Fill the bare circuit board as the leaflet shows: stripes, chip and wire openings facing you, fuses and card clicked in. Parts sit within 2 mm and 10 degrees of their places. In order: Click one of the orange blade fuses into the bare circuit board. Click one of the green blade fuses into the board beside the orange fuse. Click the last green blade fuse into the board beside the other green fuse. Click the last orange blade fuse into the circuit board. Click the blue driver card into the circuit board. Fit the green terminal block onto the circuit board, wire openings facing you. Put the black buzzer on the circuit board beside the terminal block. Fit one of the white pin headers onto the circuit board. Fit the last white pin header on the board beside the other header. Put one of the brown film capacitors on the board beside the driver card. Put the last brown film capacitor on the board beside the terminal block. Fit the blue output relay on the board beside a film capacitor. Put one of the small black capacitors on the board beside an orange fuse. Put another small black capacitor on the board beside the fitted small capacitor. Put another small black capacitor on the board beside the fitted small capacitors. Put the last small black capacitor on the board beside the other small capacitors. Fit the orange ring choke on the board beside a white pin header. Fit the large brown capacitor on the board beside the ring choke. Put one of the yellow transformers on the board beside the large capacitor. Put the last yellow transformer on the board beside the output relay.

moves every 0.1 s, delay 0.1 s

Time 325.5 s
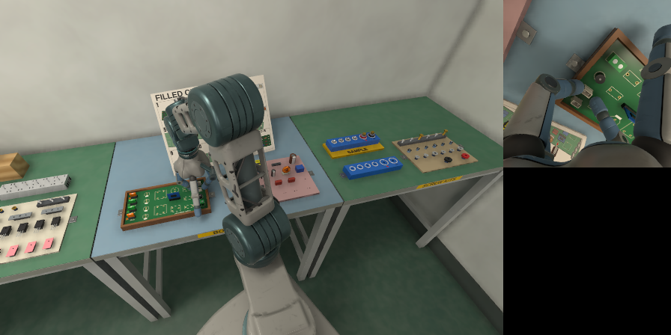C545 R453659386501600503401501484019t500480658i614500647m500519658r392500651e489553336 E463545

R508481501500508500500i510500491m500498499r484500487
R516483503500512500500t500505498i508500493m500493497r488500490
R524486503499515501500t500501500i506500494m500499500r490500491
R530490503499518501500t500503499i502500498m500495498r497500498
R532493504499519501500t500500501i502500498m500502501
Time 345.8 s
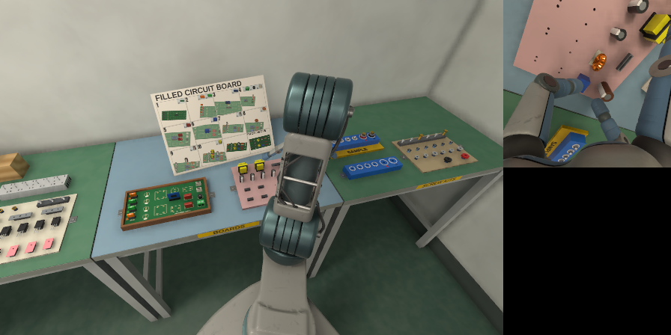C545 R543650411498598518496482598025t500478658i624500638m500522658r376500638e526552338 E463545

R504513501
R501507500
hold
hold
hold
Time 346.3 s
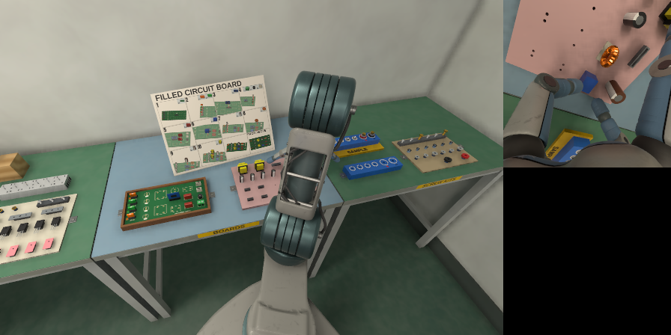C545 R546656412499598519497481598025t500478658i624500638m500522658r376500638e528554341 E463545

R499505500
R499510499
R500511500
R500509500
R500506500
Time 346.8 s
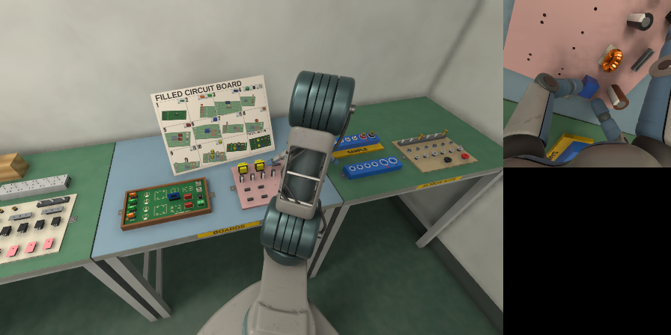C545 R546660412499598519497481598025t500478658i624500638m500522658r376500638e528554343 E463545

R500504499
hold
R500500500
hold
Rt500506499m500494499
hold
Rt500506500m500494500
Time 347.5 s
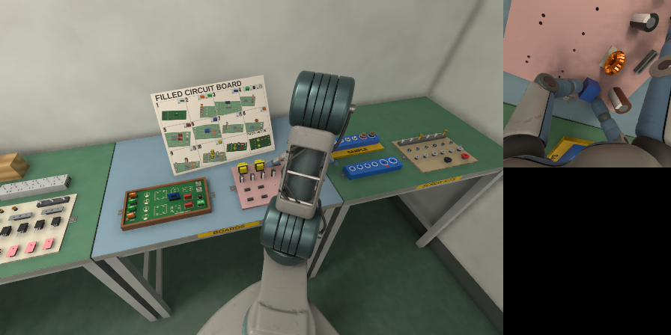C545 R546661412499598519497481598023t500479658i624500638m500521658r376500638e529555344 E463545

Rt500502499m500496498
Rt500504497i497500502m500491495r502500502
Rt500506496i493500506m500490494r507500506
R500497500t500507496m500490495r507500506
R500491500i493500505m500491496r507500506
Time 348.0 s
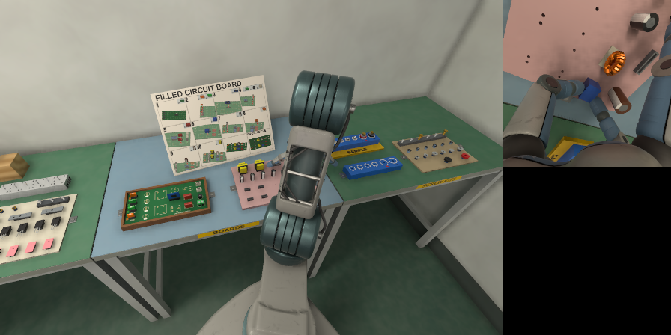C545 R546661412499598519497481598018t500481657i621500641m500518657r378500640e529555344 E463545

R497484499t500507497i493500505r507500505
R492478497i493500505r507500505
R482475493i493500505r507500505
R469477487i493500505r507500505
R458483482i493500504r507500504
